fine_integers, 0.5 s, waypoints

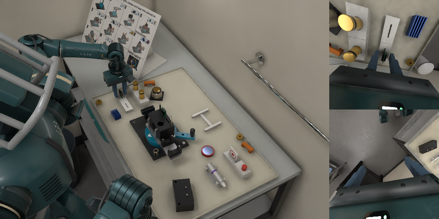R 371 -189 1168, 0 0 -100, 0 100 0, 110. L 151 560 891, 0 -1 -100, -82 -58 1, 29. Base. Camera 469 -504 1935, -8 69 -72, 99 12 0
37115,-18885,116767,-4,31414,5,11000,15088,56042,89114,27805,-14437,22,2885,0,0,0

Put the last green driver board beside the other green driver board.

37118,-18891,116763,-2,31415,6,11000,15084,56025,89096,27871,-14479,34,0,-14,-14,1
